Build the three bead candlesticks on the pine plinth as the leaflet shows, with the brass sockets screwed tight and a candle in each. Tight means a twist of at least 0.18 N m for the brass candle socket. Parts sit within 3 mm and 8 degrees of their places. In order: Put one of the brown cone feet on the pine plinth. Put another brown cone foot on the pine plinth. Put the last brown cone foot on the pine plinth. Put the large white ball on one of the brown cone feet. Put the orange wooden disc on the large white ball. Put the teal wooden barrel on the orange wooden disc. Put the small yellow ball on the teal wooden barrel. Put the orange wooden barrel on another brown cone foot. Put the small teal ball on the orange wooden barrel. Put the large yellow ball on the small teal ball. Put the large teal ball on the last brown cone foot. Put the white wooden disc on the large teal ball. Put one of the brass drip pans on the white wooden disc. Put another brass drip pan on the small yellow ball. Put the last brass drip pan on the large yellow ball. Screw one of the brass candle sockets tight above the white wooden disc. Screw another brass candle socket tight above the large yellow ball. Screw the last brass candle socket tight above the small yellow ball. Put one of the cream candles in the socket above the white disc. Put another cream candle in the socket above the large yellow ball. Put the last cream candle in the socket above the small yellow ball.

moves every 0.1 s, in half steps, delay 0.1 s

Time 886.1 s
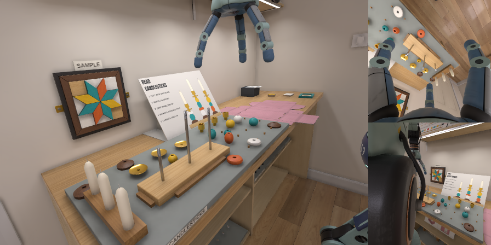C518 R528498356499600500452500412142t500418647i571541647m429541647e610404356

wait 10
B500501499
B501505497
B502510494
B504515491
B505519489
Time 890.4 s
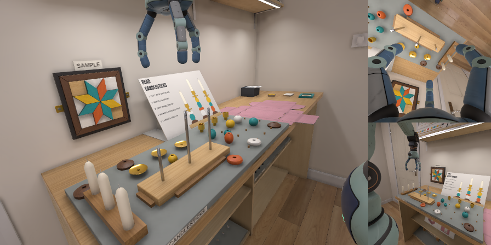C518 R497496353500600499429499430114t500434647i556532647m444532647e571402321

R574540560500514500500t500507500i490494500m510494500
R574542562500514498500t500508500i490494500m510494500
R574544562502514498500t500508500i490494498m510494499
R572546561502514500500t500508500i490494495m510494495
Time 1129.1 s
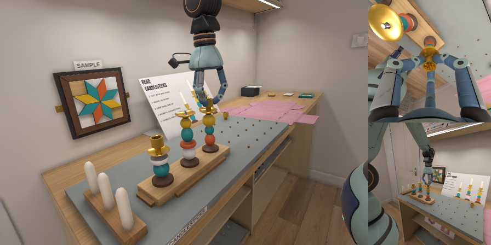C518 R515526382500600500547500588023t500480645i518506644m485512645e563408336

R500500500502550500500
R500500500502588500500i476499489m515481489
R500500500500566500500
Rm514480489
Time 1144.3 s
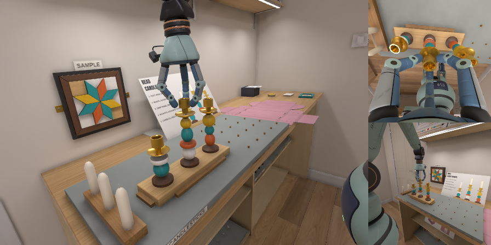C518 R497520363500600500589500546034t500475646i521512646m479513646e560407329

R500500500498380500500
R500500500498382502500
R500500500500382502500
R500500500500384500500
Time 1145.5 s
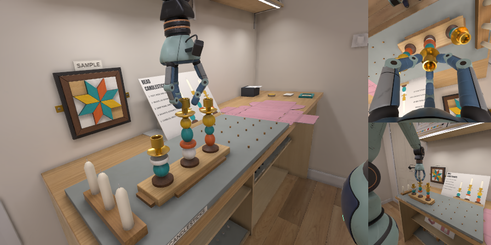C518 R498520363500600500400500497034t500475646i521512646m479513646e560407329

R500500500498382500500
R500500500500382500500
R500500500500382502500
R500500500500380502500
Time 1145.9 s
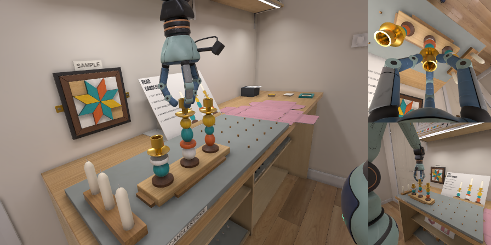C518 R497520363500600500440500420034t500475646i521512646m479513646e560407329

R500500500500382500500
R500500500500382500500
R500500500500382500500
R500500500500384500500
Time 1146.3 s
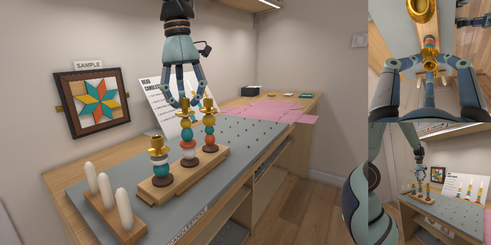C518 R497520363500600500524500403034t500475646i521512646m479513646e560407329

R500500500500390500500t500504500i496498500m504498500
R500502500498430500500
R500502500500476500500t500504500i496498500m504498500
Rt500504500i496498500m504497500
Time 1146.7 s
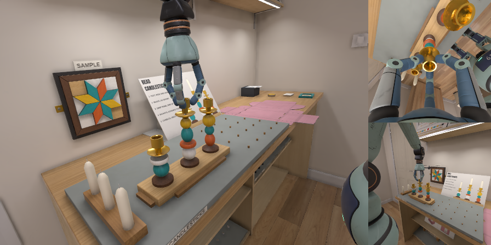C518 R498521363500600500577500437027t500478646i518511647m481511647e559407330

Rt500504500i500499500m500499500
Rt500502499i497498498m503498498
Rt500506497i490494495m509495495
R500502500500508500500t500511495i484491492m516491492
R500500500500550500500t500512494i483490491m516491491
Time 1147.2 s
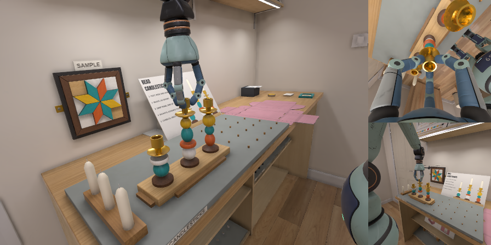C518 R497521363500600500578500437025t500480646i517510646m482510646e559407329

R500500500500594500500i484491492m516491492
R500500500500614500500
R500500500500618500500m514490492
R500500500500618500500
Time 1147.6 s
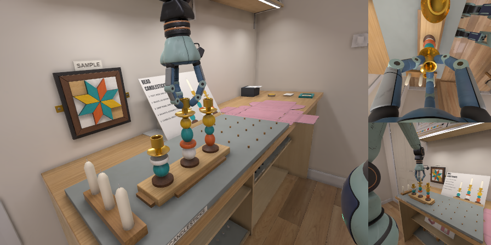C518 R497521363500600500530500405023t500481646i517509646m484510646e559407330

R500502500500620500500
R500502500500618498500
R500500500500620498500
R500500500502618500500
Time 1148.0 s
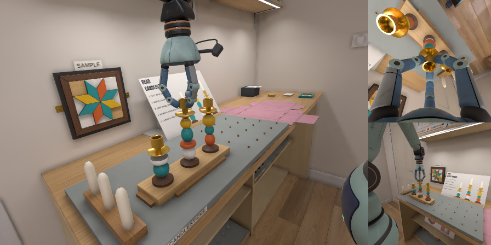C518 R498521363500600500444500417023t500481646i517509646m484510646e559407330

R500500500502618500500
R500500500500618500500
R500502502500616500500i483493492
R500502500500618500500
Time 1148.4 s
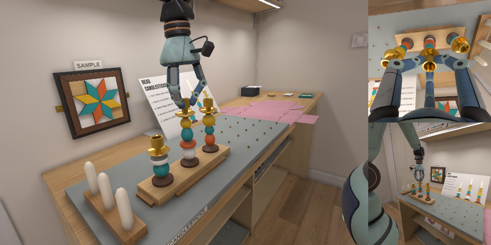C518 R497521363500600500400500492023t500480646i517509646m484510646e559407329

R500500500500620500500
R500500500500618500500
R500500500500618498500
R500500500500618498500
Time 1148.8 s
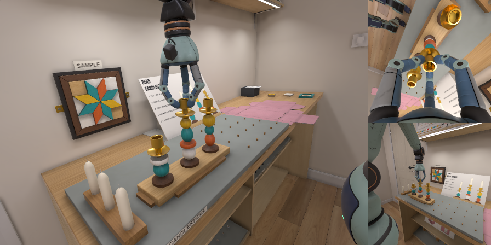C518 R497521363500600500431500573023t500480646i516509646m483510646e559407330

R500502500500620500500
R500500500502618500500
R500500500502620500500
R500502500500618500500
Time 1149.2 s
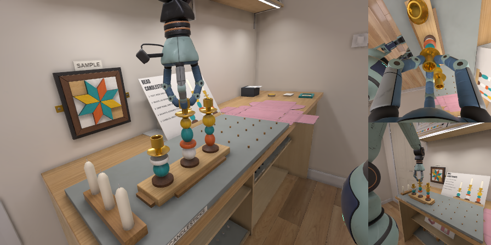C518 R497521363500600500514500599023t500480646i516509646m483510646e559407330

R500500500500620500500
R500500500500620498500
R500502500500616500500
R500500500500618500500
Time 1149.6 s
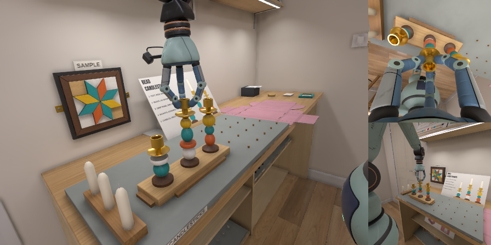C518 R497521363500600500586500551023t500481646i516510646m483510646e559408330

R500500500500610500500t500509496i488494494m511493495
R500500500500568498500t500503499i496498498m504498498
R500498500500524498500t500499500i501500500m499500500
Rt500497500i503502500m497501500
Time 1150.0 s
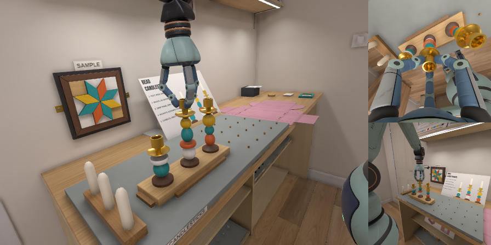C518 R498521363500600500598500481023t500480646i517510646m483510646e559407330

R500500500m498501500
hold
Ri502501500m499501500
Rt500499500i502501500m499501500
R500498500500492500500t500498500m498501500
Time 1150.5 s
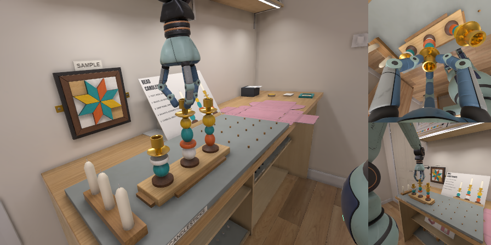C518 R498521363500600500598500479030t500477646i520511646m480511646e559408330

R500498500500450502500
R500498500500406502500t500499501
R500500500500388500500
R500500500500382500500
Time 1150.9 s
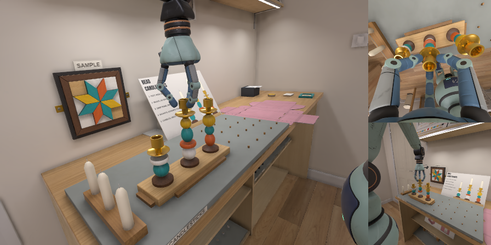C518 R498521363500600500599500515033t500475646i521512646m479512646e560407330

R500500500500380500500
R500500500498380500500
R500500500498380500500
R500500500500380502500
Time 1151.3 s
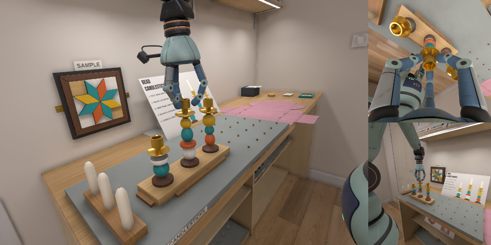C518 R498521363500600500551500586033t500475647i521512646m479512646e559407330

R500500500500384502500
R500500500500384500500
R500500500498382500500
R500500500498384500500
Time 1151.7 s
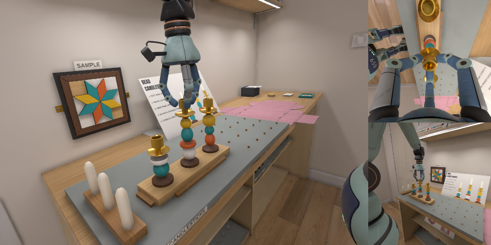C518 R498521363500600500463499593033t500475647i521512646m479512646e560407329

R500500500500382500500
R500500500500382500500
R500500500500380500500
R500500500500382500500
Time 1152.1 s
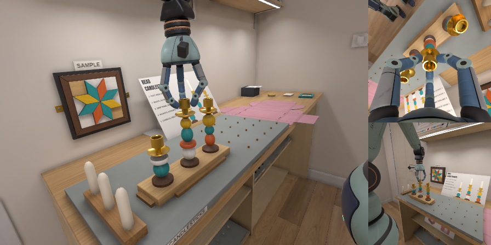C518 R498521363500600500405500530033t500475647i521512646m479512646e560407329

R500500500500382500500
R500500500500382500500
R500500500500382500500
R500500500498382500500
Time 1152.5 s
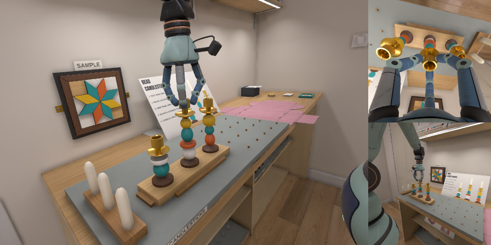C518 R498521363500600500416500445033t500475647i521512646m479512646e560407329

R500500500498380500500
R500500500500380500500
R500500500500382502500
R500500500500380502500
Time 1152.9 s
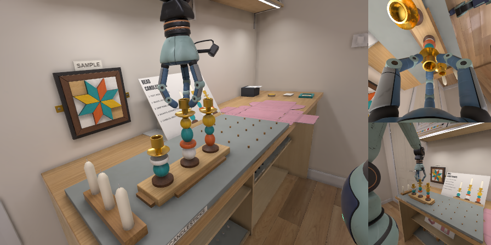C518 R498521363500600500491500400033t500475647i521512646m479512646e559407330

R500500500500382500500
R500500500500390500500t500505500i496498501m503498501
R500502500500432500500
R500502500500476500500t500506500i496498500m504498500
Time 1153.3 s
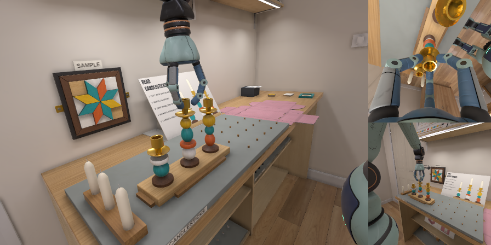C518 R497521363500600500570500429032t500476647i521512646m479512646e559407330

Rt500506500i495497500m505497500
Rt500500499i499499500m505497500
Rt500504498i495497498m505497498
Rt500509496i488493494m511494494
R500502500500508500500t500511495i487493493m512493493
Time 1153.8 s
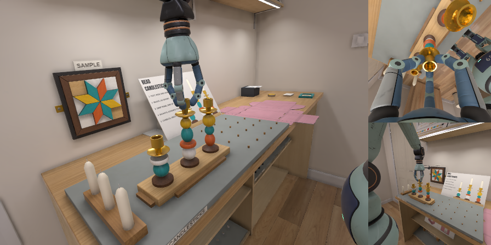C518 R497521363500600500578500437025t500480647i518510648m482510648e559407330

R500502500500550500500
R500500500500594500500i488493494
R500500500500614500500t500510496i487493494
R500502500500620500500t500512495i485492492m513491493
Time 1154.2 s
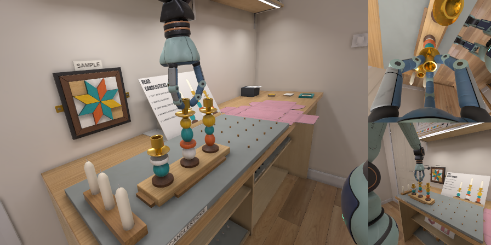C518 R497521363500600500550500414023t500481646i517509647m483510647e559407330

R500502500500620500500t500513494i484491491m514490491
R500502500500618498500i483491491m515490491
R500502500500618498500
R500500500500616500500
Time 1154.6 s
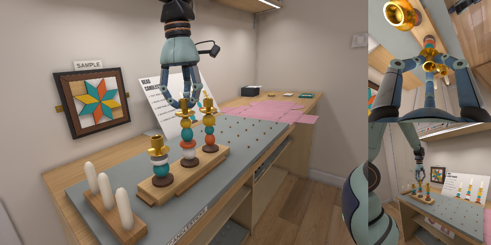C518 R498521363500600500463500407023t500481646i517509646m483510646e559408330

R500500500502616500500
R500502500502618500500
R500502500500620500500
R500500500500618500500
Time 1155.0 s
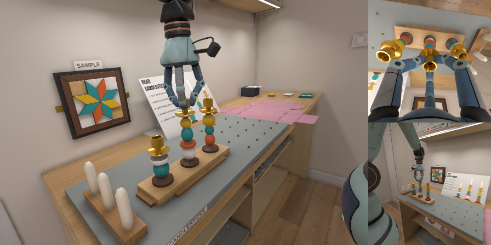C518 R498521363500600501405500470023t500481646i517509646m484510646e559407330

R500500500500620500500
R500502500500620500500
R500502500500618500500i483492491m514489492
R498500500500618500500
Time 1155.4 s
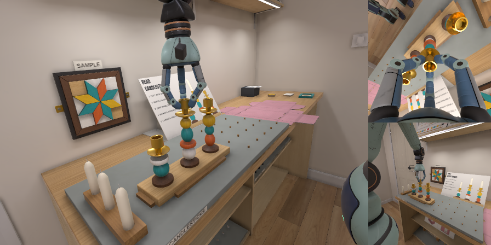C518 R498521363500600500417500555023t500481646i517509646m484510646e559407330

R500500500500616500500
R500502500500618500500
R500502500500618498500
R500500500500618498500
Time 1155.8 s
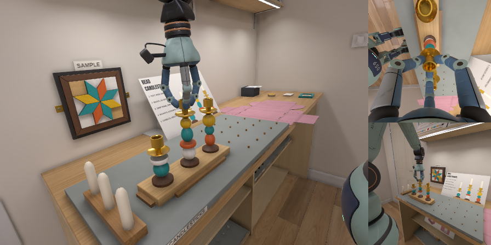C518 R497521363500600500491500600022t500481646i517509646m483510646e559407330

R500500500502616500500
R500502500502618500500
R500502500500618500500
R500500500500620500500
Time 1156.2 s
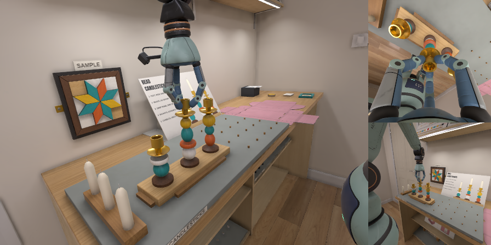C518 R497521363500600500572500570022t500481646i517510646m483510646e559408330

R500500500500616498500
R500502500500608498500t500510496i487493494m511492494
R500500500502570500500t500503499i496498498m504497498
Rt500499500i501500500m499500500
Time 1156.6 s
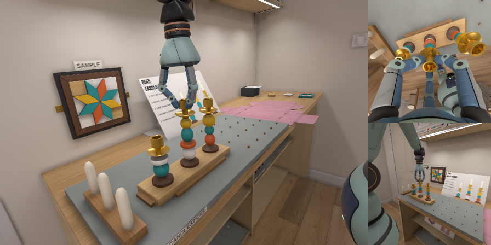C518 R497521363500600499600500490023t500481646i517510646m483510646e559408330

Rt500497500i503502500m497501500
R500500500t500496500i503502500m496502500
hold
Ri502501500
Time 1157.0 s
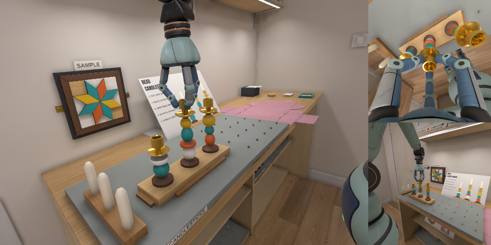C518 R497521363500600500598500479029t500478647i519511647m480511646e559407330

Rt500499500
Rt500499500i501501500
R500498500
R500498500500492500500
R500498500498452500500
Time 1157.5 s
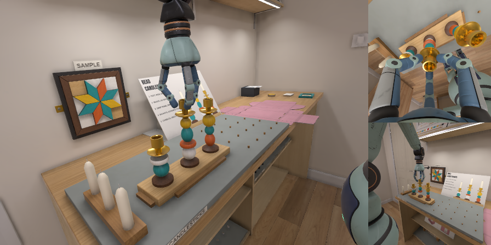C518 R497521363500600500598500480034t500475647i521512647m478512647e559407330

R500500500498406500500
R500500500500386500500
R500500500500382500500
R500500500500382500500
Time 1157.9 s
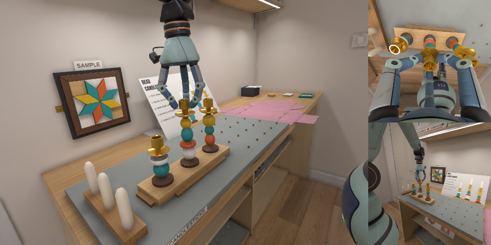C518 R497521363500600500589500546034t500475647i522513647m478512647e559407330

R500500500498382500500
R500500500498382500500
R500500500498380502500
R500500500500384502500
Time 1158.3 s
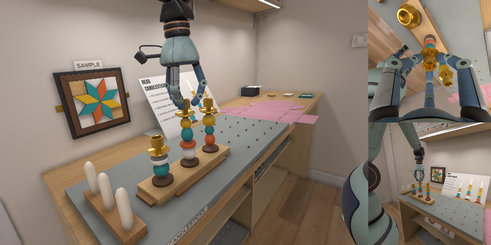C518 R497521363500600500518500598034t500475647i522513647m478512647e559408330

R500500500500384500500
R500500500500382500500
R500500500498380500500
R500500500498384500500
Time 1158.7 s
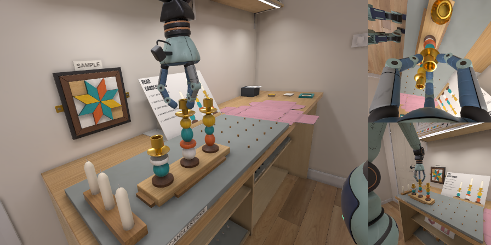C518 R497521363500600500435500576034t500475647i522513647m478512647e559407329

R500500500500384500500
R500500500500380500500
R500500500500380500500
R500500500500380500500
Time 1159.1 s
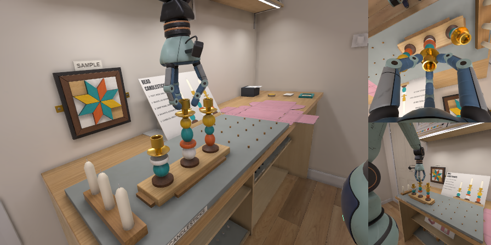C518 R497521363500600500400500497034t500475647i522513647m478512647e559407330

R500500500500382500500
R500500500498380500500
R500500500498380500500
R500500500500382502500
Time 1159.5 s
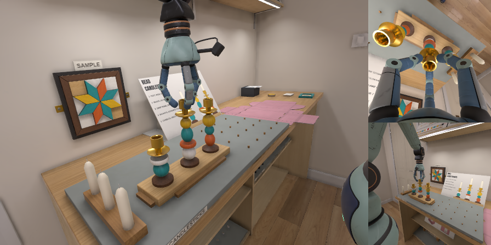C518 R497521363500600500440500420034t500475647i522513647m478512647e559407330

R500500500500384502500
R500500500500384500500
R500500500500380500500
R500500500500382500500
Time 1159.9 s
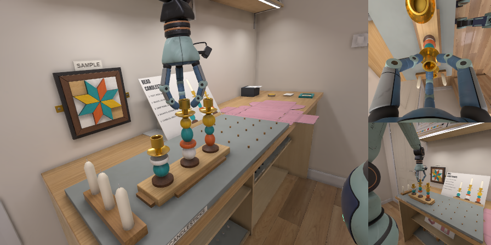C518 R497521363500600500524500403034t500475647i522513647m478512647e559407330

R500500500500392500500t500505500i496497500m504498500
R500502500500430500500
Rt500505500i496497500m504498500
Rt500503500i495498500m505498500
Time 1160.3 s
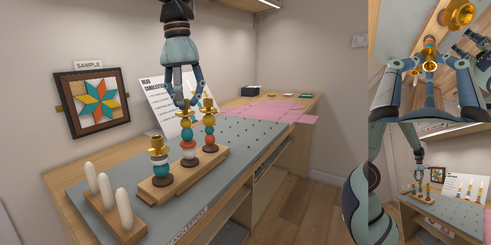C518 R497521363500600500577500437027t500479647i519511647m481511647e559408330

R500500500500500500500t500501500i499500500m501500500
Rt500506498i493496497m507496497
Rt500511495i487492493m513493493
R500502500500508500500t500514493i483490490m517490490
R500502500500550500500m516491491
R500500500500594500500
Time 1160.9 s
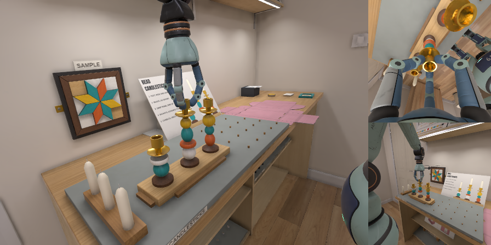C518 R497521363500600500576500435023t500481646i517510646m483510646e559408330

R500500500500614500500
R500500500500618500500
R500500500500620500500
R500502500500618500500
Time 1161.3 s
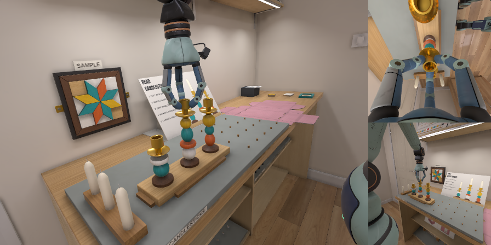C518 R497521363500600500508500400023t500481646i517509646m484510646e559408330

R500502500500618500500
R500500500500620498500m514490492
R500500498500618498500
R500502498500620500500
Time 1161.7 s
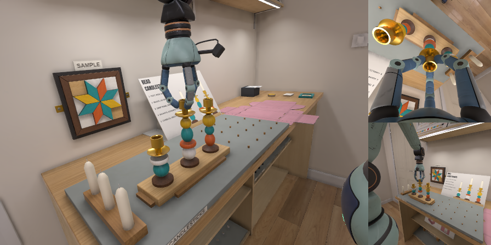C518 R498522363500600500427500431023t500481646i517509646m484510646e559408330

R500502500502620500500
R500500500500620498500
R500500500500618500500
R500502500500616500500
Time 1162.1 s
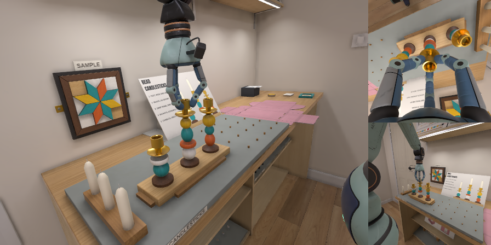C518 R498522363500600500401500515023t500481646i517509646m483510646e559408330

R500500500500618500500
R500500500500618500500
R500502500502620500500
R500500500500618498500
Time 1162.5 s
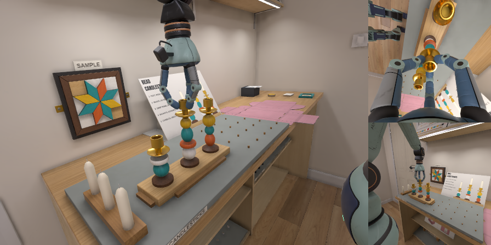C518 R498522363500600500449500586023t500481646i517509646m483510646e559408330

R500500500500620500500
R500502500500620500500
R500500500500618500500i484493492m514490492
R500500500500618498500
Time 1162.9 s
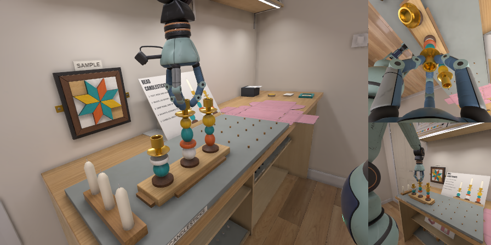C518 R497522363500600500536500593023t500481646i517509646m483510646e559408330

R500502500502616498500
R500502500502616500500
R500500500502620500500
R500500500500610500500t500510496i488494494m511492494
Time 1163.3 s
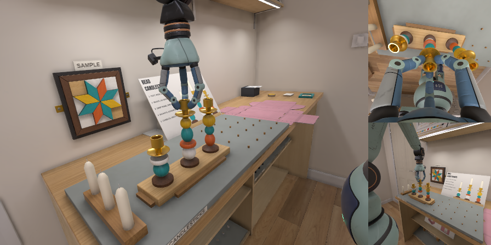C518 R497522363500600500595500531023t500481646i517510646m483509646e559408330

R500500500500568500500t500503498i496498498m504497498
R500500500500526500500t500499500i501500500m499500500
Rt500497500i503502500m497502500
R500500500t500497500i503502500m497502500
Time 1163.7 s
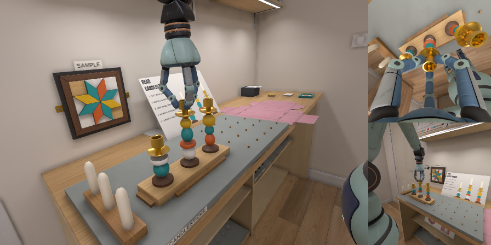C518 R497522363500600500598500478025t500480646i518510646m482510646e559408330

hold
Rt500498500
Rt500498500i501501500
Rm499501500
R500498500
R500498500500492500500
